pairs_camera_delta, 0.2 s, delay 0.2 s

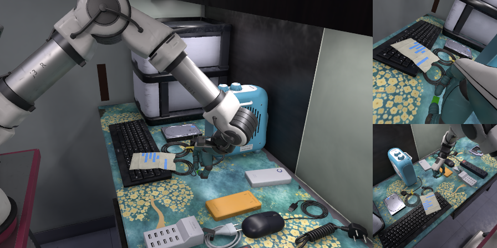R 35 144 865, -20 90 38, -28 -43 86, 8, tips 17 30 107, 18 62 108, 6 43 73, -10 40 64. Camera 567, 1 -90 -43

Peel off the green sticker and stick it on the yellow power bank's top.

position x=+73 y=+35 z=-40 rotation rx=-0.3 ry=-3.8 rz=-0.9 grip=-1 thumb thumb_x=+0 thumb_y=+0 thumb_z=+0 index index_x=+0 index_y=-1 index_z=-1 middle middle_x=+0 middle_y=+0 middle_z=+0 ring ring_x=+0 ring_y=+0 ring_z=+1
